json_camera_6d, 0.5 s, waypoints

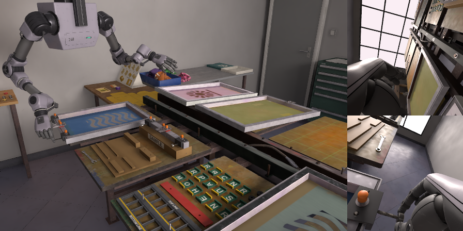R -650 129 1454, 16 88 45, 31 39 -87, 5, tips 15 32 124, 21 58 125, 5 45 62, -12 43 56, -28 40 50. L -31 -298 1818, 65 62 44, -52 -6 85, 96, tips 15 12 123, 26 -105 124, 5 -106 125, -16 -106 122, -40 -102 103. Base. Camera 668, 0 -93 -36
{"right": {"position": [-0.650, 0.129, 1.454], "rotation": [0.937, -0.279, 0.210, 0.310, 0.391, -0.866], "gripper": 0.005, "thumb": [0.015, 0.032, 0.124], "index": [0.021, 0.058, 0.125], "middle": [0.005, 0.045, 0.062], "ring": [-0.012, 0.043, 0.056], "little": [-0.028, 0.040, 0.050]}, "left": {"position": [-0.031, -0.298, 1.818], "rotation": [-0.552, 0.785, -0.282, -0.518, -0.058, 0.853], "gripper": 0.096, "thumb": [0.015, 0.012, 0.123], "index": [0.026, -0.105, 0.124], "middle": [0.005, -0.106, 0.125], "ring": [-0.016, -0.106, 0.122], "little": [-0.040, -0.102, 0.103]}, "base": [0.000, 0.000, 0.000]}

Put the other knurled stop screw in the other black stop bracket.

{"right": {"position": [-0.646, 0.128, 1.457], "rotation": [0.937, -0.280, 0.209, 0.310, 0.391, -0.867], "gripper": 0.000, "thumb": [0.015, 0.033, 0.124], "index": [0.021, 0.056, 0.125], "middle": [0.005, 0.045, 0.062], "ring": [-0.012, 0.043, 0.056], "little": [-0.028, 0.041, 0.050]}, "left": {"position": [-0.031, -0.298, 1.818], "rotation": [-0.552, 0.784, -0.282, -0.518, -0.058, 0.853], "gripper": 0.096, "thumb": [0.015, 0.012, 0.123], "index": [0.026, -0.105, 0.124], "middle": [0.005, -0.106, 0.125], "ring": [-0.016, -0.106, 0.122], "little": [-0.040, -0.102, 0.103]}, "base": [0.000, 0.000, 0.000]}
